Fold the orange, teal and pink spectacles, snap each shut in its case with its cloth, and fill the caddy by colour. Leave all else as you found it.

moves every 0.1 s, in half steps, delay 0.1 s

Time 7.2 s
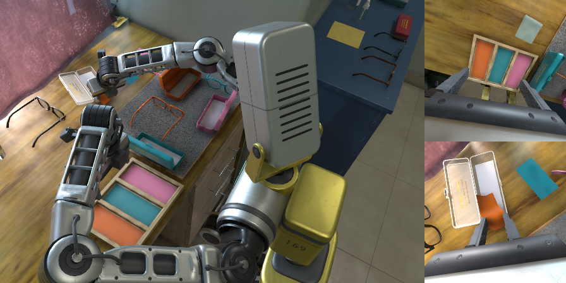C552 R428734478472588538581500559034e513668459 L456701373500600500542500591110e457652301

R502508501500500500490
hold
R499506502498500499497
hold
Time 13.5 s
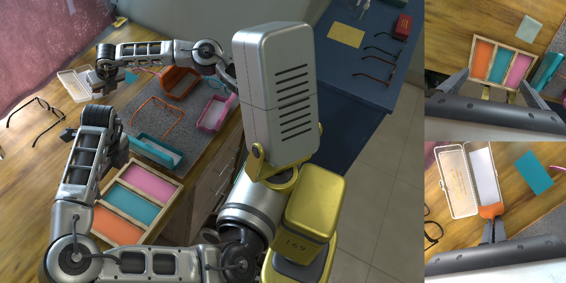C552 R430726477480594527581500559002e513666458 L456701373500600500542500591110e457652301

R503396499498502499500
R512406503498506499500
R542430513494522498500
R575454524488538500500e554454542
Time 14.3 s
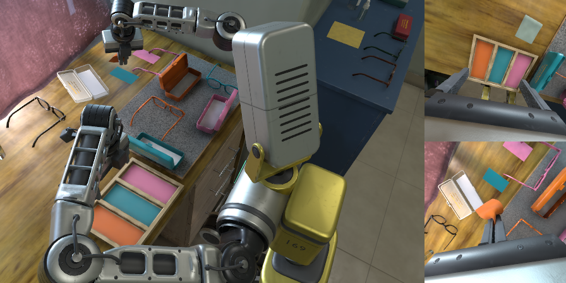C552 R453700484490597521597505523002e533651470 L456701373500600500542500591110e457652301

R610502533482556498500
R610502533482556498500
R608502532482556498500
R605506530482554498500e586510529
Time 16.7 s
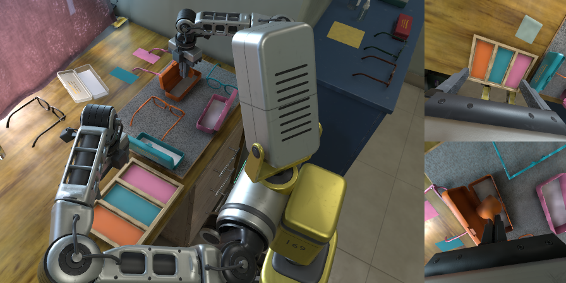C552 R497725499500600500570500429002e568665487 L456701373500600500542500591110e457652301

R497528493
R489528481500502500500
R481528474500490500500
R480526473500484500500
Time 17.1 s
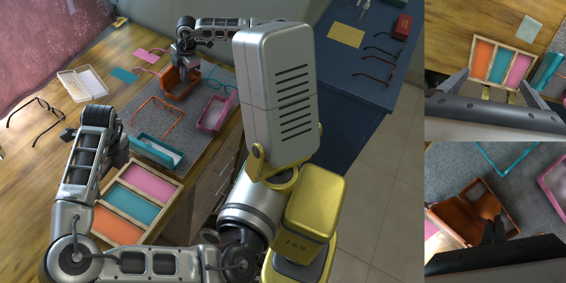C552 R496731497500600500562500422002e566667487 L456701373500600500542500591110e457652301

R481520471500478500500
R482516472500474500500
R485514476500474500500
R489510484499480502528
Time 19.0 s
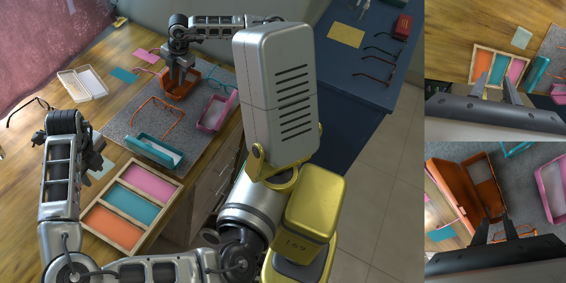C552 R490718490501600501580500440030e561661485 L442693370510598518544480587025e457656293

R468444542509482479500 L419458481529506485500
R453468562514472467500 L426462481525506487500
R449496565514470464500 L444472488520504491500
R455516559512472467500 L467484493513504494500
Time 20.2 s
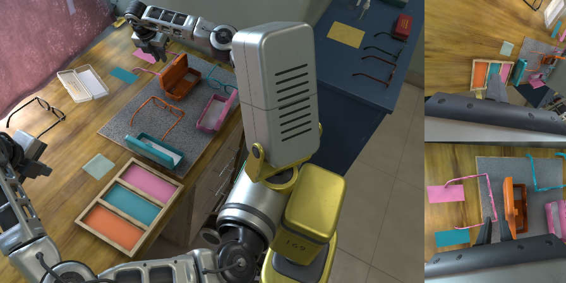C552 R476717508532593519590476463016e524665470 L424684366522590538545456578000e456659294

hold
R505516503500500500497
R511532505
R516550508
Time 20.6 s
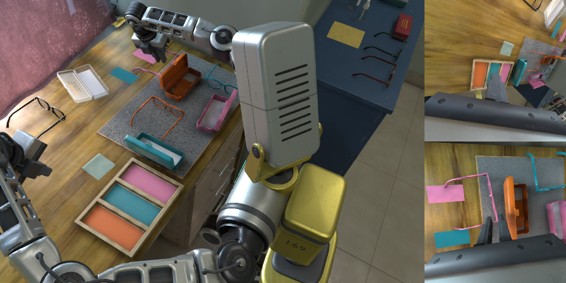C552 R476719509532593519590476463013e525665470 L424684365522590538545456578000e456659294

R520558510
R517550511
R510530507
R504514500
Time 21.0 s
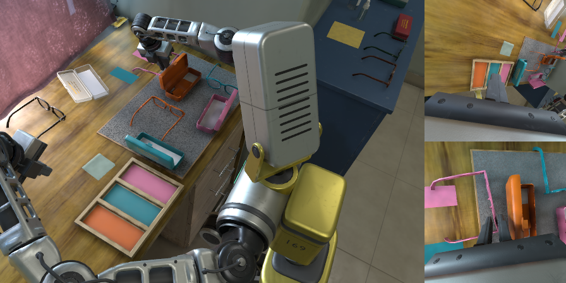C552 R480729511532593519590476463013e528669474 L424684366522590538545456578000e456659294

hold
hold
R500498500500500500487
hold
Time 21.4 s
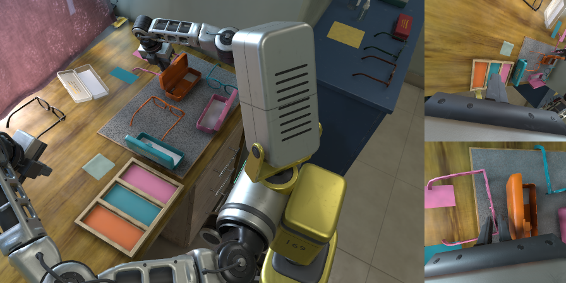C552 R480730511532593519590476463011e529670474 L424684366522590538545456578000e456659294

hold
hold
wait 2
R500486500
R500466500
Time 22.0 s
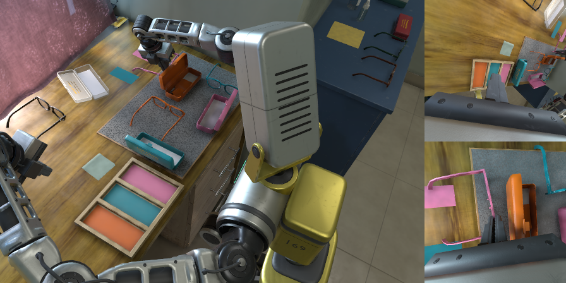C552 R480729511532593519590476463003e529669474 L424684366522590538545456578000e456659294

R500434500
R500410500
R500396500
R499396497500498500500
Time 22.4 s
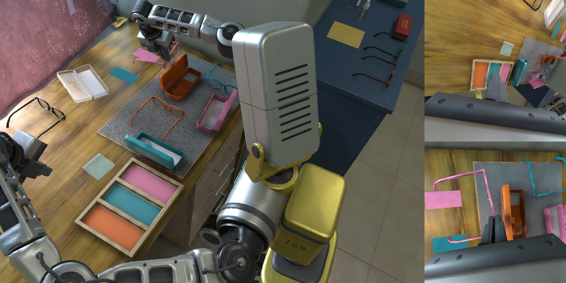C552 R480715511532593519590477463003e529664473 L424684366522590538545456578000e456659294

R501408487499494502500
R501428472500488504500e524452496
R504454453496480509500
R506476432494472513500
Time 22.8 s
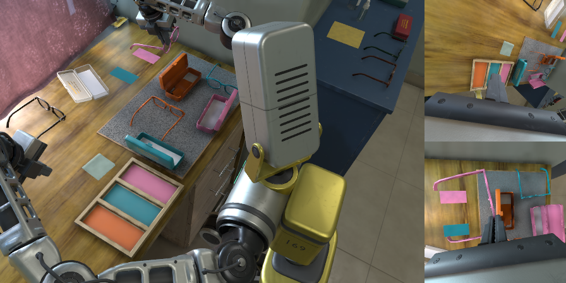C552 R480696505526594520594480472003e534652472 L424684365522590538545456578000e456660294

R508490417494466517500
R508496403491462521500
R509500394490458522500
R508502391490456522500
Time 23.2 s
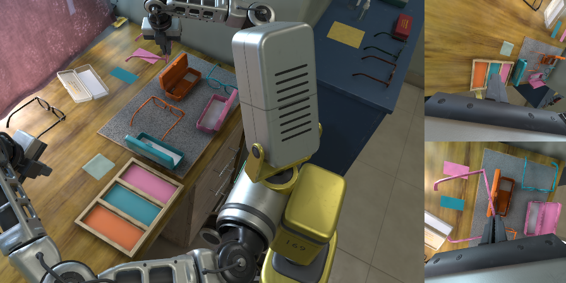C552 R482694485507598521600493500003e550650478 L424684366522590538545456578000e456660294

R509502389490456522500
R508502388490456522500e541500510
R508502388490456522500 L503500507503500499500
R508500388491456521500 L508500517509500497500
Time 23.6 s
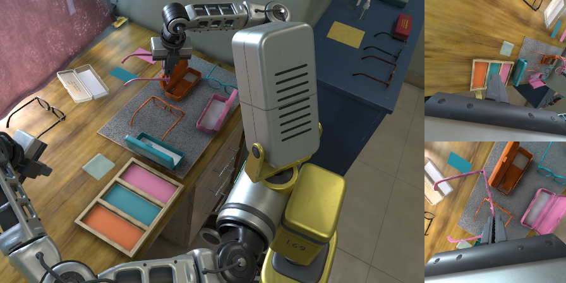C552 R484695465487598515596508529003e558650481 L424684366522590538545456578000e456659294

R508500388491456521500 L516500539519500489500
R509500387490456522500 L526500562531500482500e492520505
R510500385490456522500 L536500585540500476500
R510500385490456522500e500498500 L542498594545500474500
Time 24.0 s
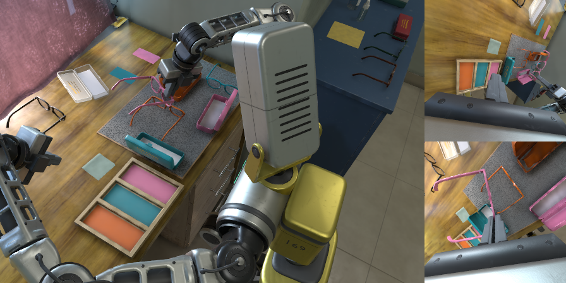C552 R487695441469595502579524556003e561651482 L428684376530580552540439569000e455662294

R509502387490456522500e492496497 L542498596546500473500
R511504391491456521500e486496496 L544500595545500474500
R509512408492464516500e481500497 L546506587537500479500
R504518438492476512500e484504499 L549514575526500486500
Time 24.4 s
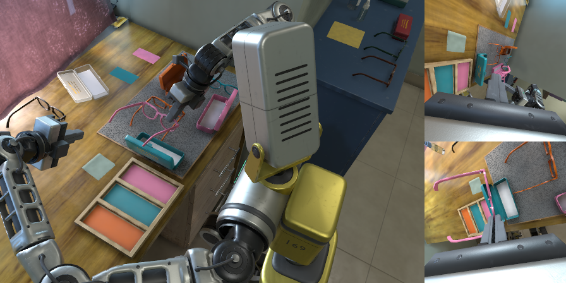C552 R489696416456588484551539577003e559650481 L439684398544549575524413542000e452675298

R502518468496488507500 L545518560514500493500
L534516539
L520512520
hold
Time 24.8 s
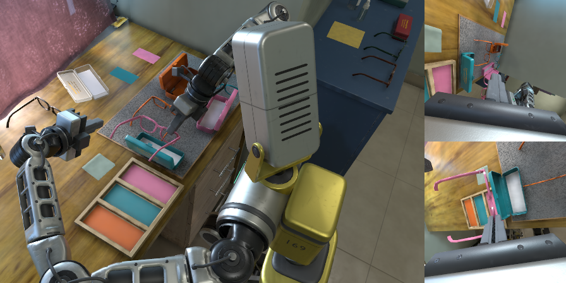C552 R490698411454587480545542579003e557650481 L446687407545543578521409537000e451678300

hold
hold
R500500500 L508504505
L521510511
L539516518
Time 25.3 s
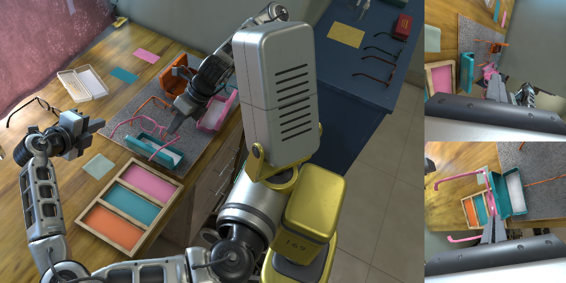C552 R490698411454587480545542579003e557651481 L447688408545543578522410537000e451678301

L552518519501500498500
L563516505
L568512487e506496468
L571512486e507488471
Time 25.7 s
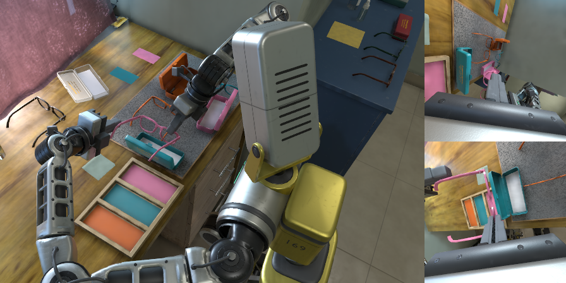C552 R490698412454587480545542578003e557650481 L459692411546542578521409536000e452679297

L572516499e503492488
L566522516
L553522525500500500500
L536520526
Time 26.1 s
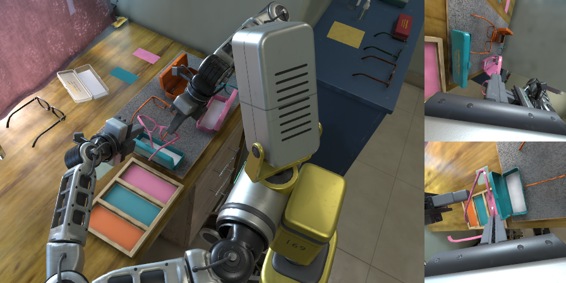C552 R490698411454587480545542578003e558650481 L472695411545542579521409536000e452678296

L520510520
L510504511
L503500502
L499490490
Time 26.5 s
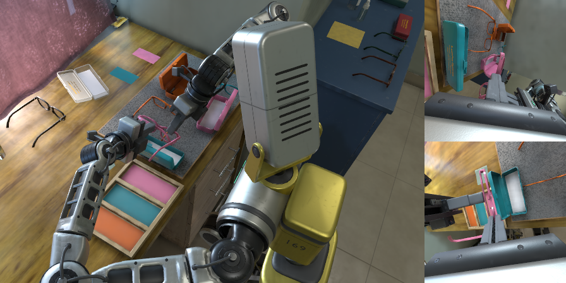C552 R490698412455587480546542578003e557650481 L477698415545542579521409537000e451678300

L498478477
L503460454
L517446437
L543450430
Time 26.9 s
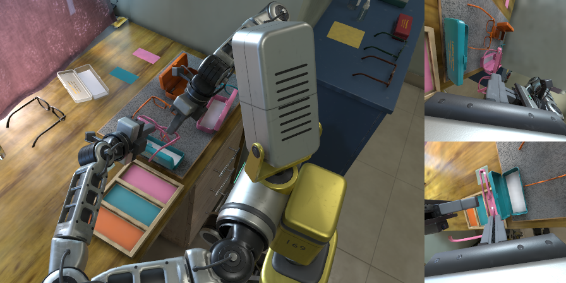C552 R490698411454587480545542579003e557651481 L478691408545542579521409536000e454675291

L565462432e526474434
L573480438e528476442
L569496445
L542520458
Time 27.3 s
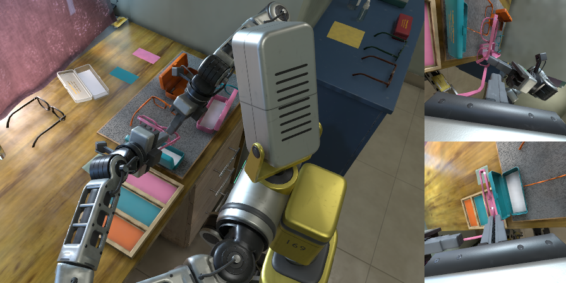C552 R490698411454587480545542579003e557651481 L489685396545542579521409537000e458671281

L510538473
L479534496
L458520518
L447512542
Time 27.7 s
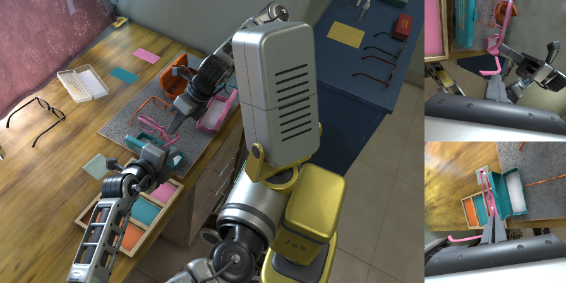C552 R490698411454587480545542579003e557651481 L493690390545542579521409536000e461674275

L448514559e472500558
L463520572e470500569
L481522571
L496520554
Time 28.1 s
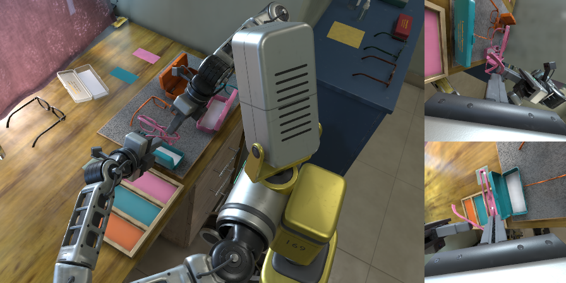C552 R490698411454587480545542578003e558651481 L483694401546542578521409537000e455676286

L503514535
L505506518
hold
hold
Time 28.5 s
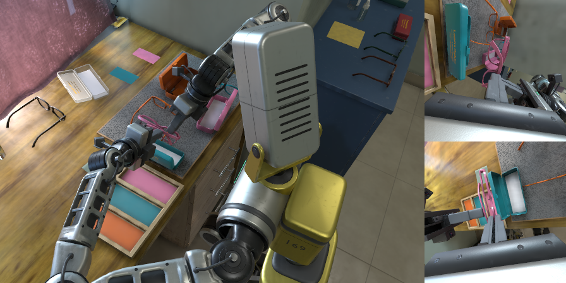C552 R490698412454587480546542578003e558651481 L483697410546542578521409537000e453677295

hold
L492498502500500500522
L483494501
L478494500
L479496499502502501500
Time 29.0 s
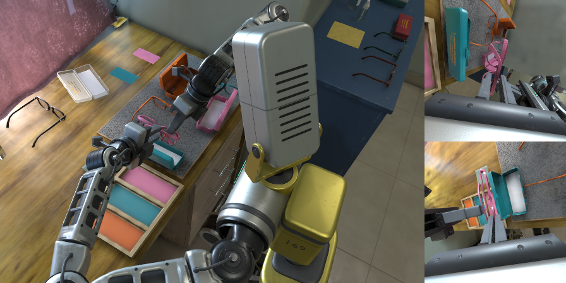C552 R490698412454587480545542579003e557651481 L481696410545542578521409537022e453677295

hold
hold
L505504508
L509508515
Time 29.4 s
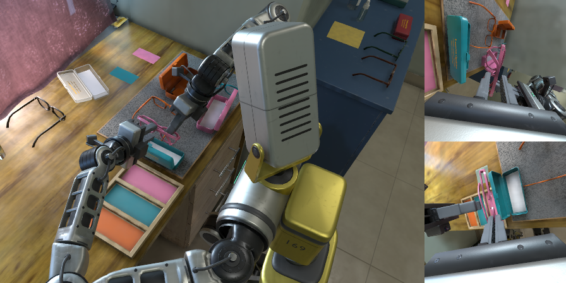C552 R490698411454587480545542579003e557651481 L478696410546542578522409536022e452678295

L513512520
L511510519
L507506512
L502502504
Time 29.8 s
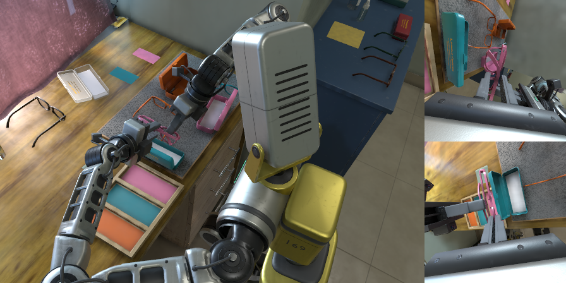C552 R490698411454587480545542578003e557651481 L481698414546542578522409536022e452678299

hold
L500500500500500500478
hold
hold
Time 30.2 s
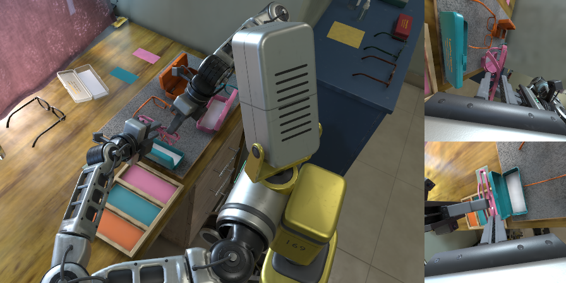C552 R490698411455587480545542579003e557651481 L481698414546542578522409536006e452678299

hold
hold
L500502500500500500500
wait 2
R500498500499500502513
hold
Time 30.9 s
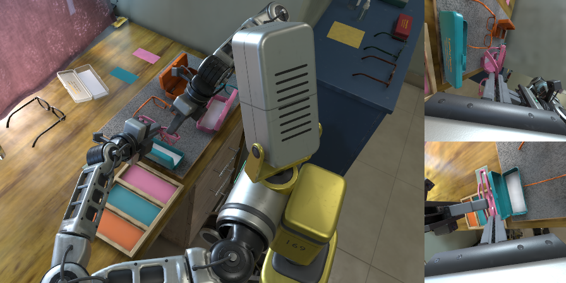C552 R490698411455587480546542579003e557651481 L481698414546542579521409536006e452678299

hold
hold
R503490499
R511476502
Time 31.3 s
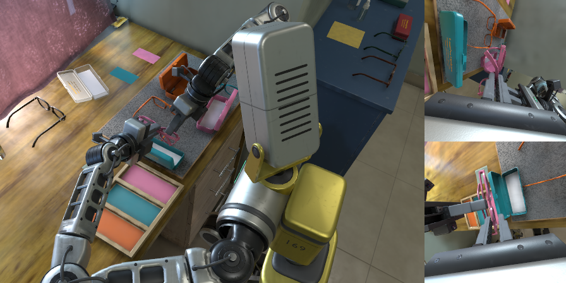C552 R490698412454587480546542579016e558651481 L481698414546542578521409536006e452679299

R514464516494506501523
R510464540487518501500
R498480563480532501500 L497500493496500502500
R483498585473546504500 L489502484487500506500
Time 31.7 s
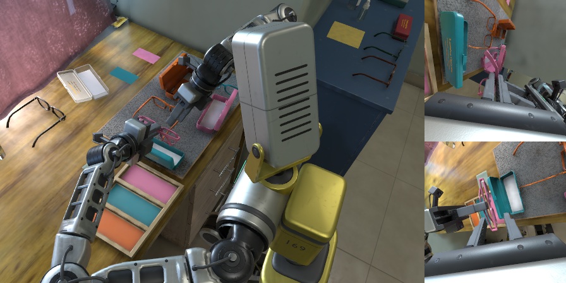C552 R491691420451584479554549568038e567655484 L481698414546543578522410537006e452678299

R473510597469556504500 L478504464473500516500e507446485
R470514602466560504500 L465508444458500525500e513424484
R470514602466560504500 L454508427447500530500e516420489
R472516603466558504500 L451508421443500532500e518426498
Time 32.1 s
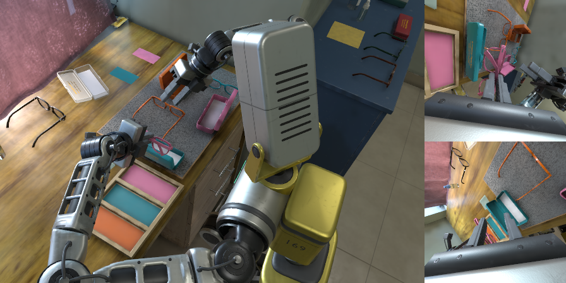C552 R486694438441579482572561532038e577663486 L475699405539565566533424556006e453669297

R469514604466558504500 L451508418442500534500e520430506
R469512604466560504500 L449506417441498536500
R470514605466560504500 L447504416442498534500
R473514604468560505500 L449502417443500532500
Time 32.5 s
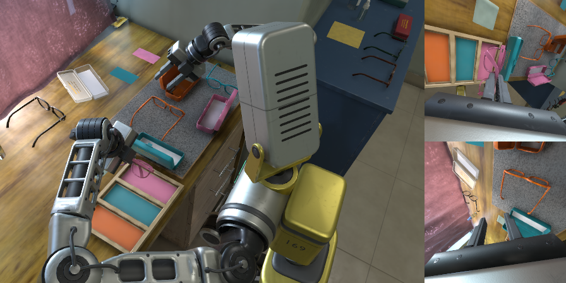C552 R479697460433573490574565483038e584670487 L464701387518593532546463580006e457654297

R473514604468560505500 L457500430451500528500
R473514604466558504500e494498501 L470498450464500519500e511468519
R472516606466558504500 L484500473478500512500
R472512606468560505500 L493500488
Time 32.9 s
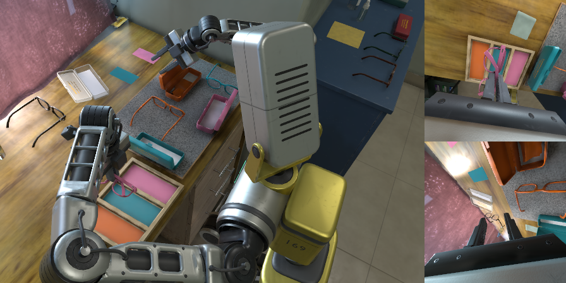C552 R474700483429570502554557438038e584672487 L457701374501600502549498587006e460646301

R473516604468560505500
R474514602466558504500
R476516604466558504500
R476516604466560504500
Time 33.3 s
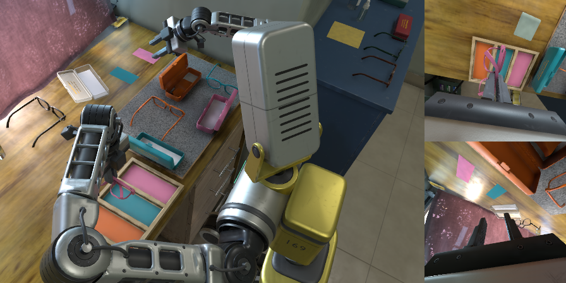C552 R468703506431570516519538410038e578671488 L456701373500600500550500587006e461645301

R474516602468560505500e442482498
R474516602468560505500e434484495
R475522601468558505500
R478538593469554504500
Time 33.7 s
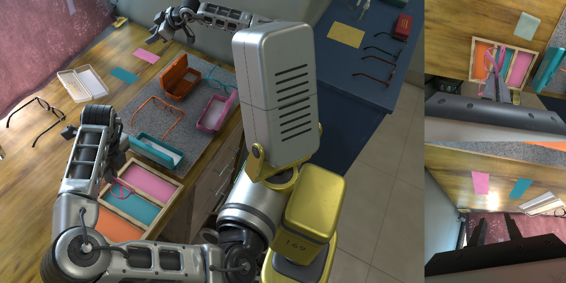C552 R463707528438573527475515404038e566668487 L456701373500600500550500587006e461645301

R482556572476542504500
R489576538487524501500
R496576514494510501500
R497560501
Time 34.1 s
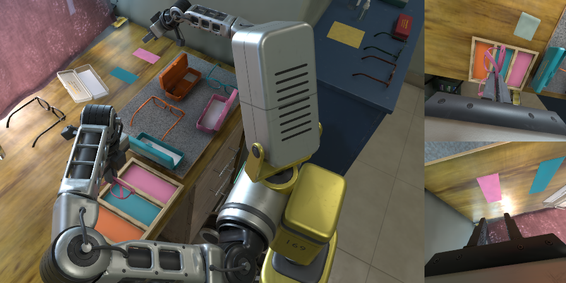C552 R460722541444577531451500413038e551674486 L456701373500600500550500587006e460645301

R498534499
R498514499
R500504500
hold
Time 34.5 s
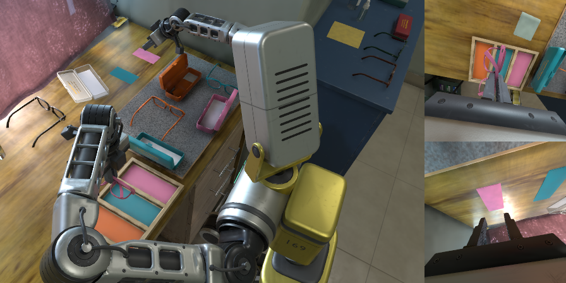C552 R460727541444577531451500413038e551676486 L456701373500600500550500587006e460645301

hold
R499516497
R499532497
R499548497
R498552499
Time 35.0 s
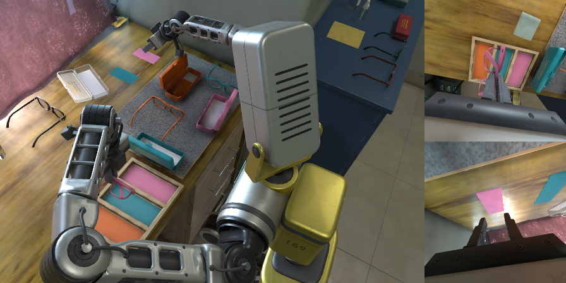C552 R460730541444577531451500413038e551678486 L456701373500600500550500587006e460645301

R500542500
R500526500
R500512500
R500508500501500498490
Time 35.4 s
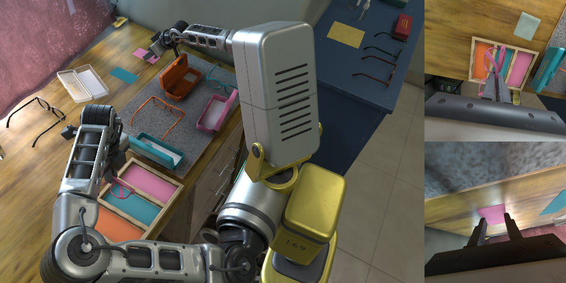C552 R459738541444576531451500413038e550681485 L456701373500600500550500587006e460645301

R500508500501500498490
R500508500498500499490
R499508502498500499490
R497508501498500499490 L499500502
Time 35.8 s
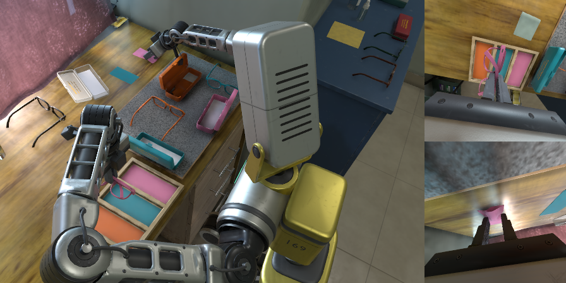C552 R459738541444576532451500413019e550682485 L456701373500600500550500587006e460645301

R497508501498500499491
R498508499499500497495
R500508500501500498495
R499508502
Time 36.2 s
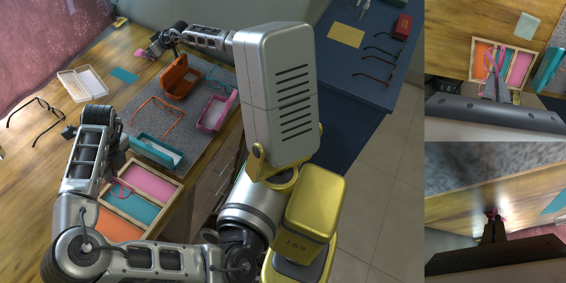C552 R459738541444576532451500413003e549682485 L456701373500600500550500587006e460645301

R499508502498500499500
hold
hold
R501494498
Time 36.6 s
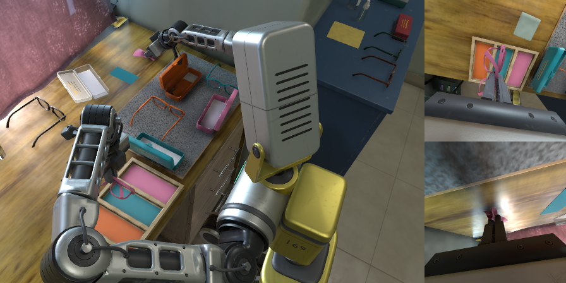C552 R458738541444576532451500413002e548682485 L456701373500600500550500587006e460645301

R501474498
R500438500
R500408500
R500394500
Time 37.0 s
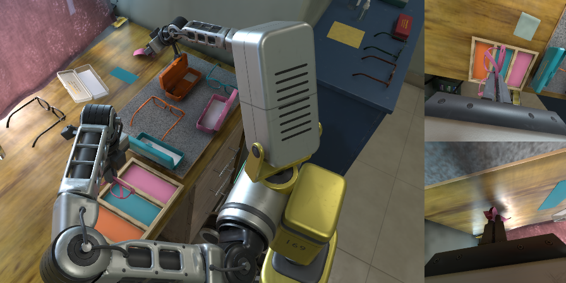C552 R458732541444577532451500413002e549679485 L456701373500600500550500587006e460645301

R501394498e502452497
R507404493501494498500
R515420481502486497500
R537446455503472492500
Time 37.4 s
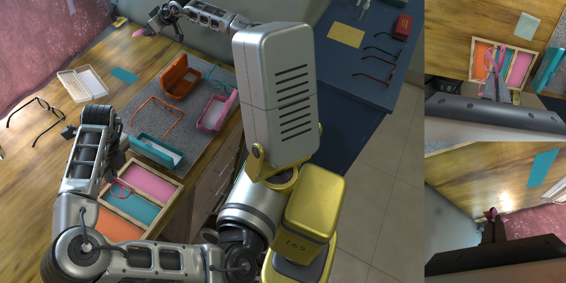C552 R459710540444577531452500412002e551670485 L456701373500600500550500587006e460645301

R556468429503456488500
R569486416505446484500
R572498411504442483500
R575502410504442483500
